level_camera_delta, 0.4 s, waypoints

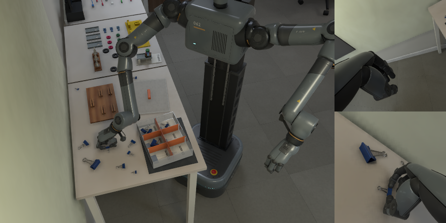R -349 1384 1006, -1 100 0, -100 -1 -8, 7, tips 17 29 107, 25 61 109, 6 44 75, -13 40 67. L 390 1122 715, -1 100 1, 75 -1 66, 15, tips 17 -31 123, 25 -63 125, 6 -63 125, -13 -41 67. Base. Camera 1383, -2 74 67, 100 3 0

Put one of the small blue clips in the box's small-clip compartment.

R501502501500500500496t501502499i500497498m500500497r500500497 L500500500500500500501t500500500i500500500m500500500r500500500 B500500500
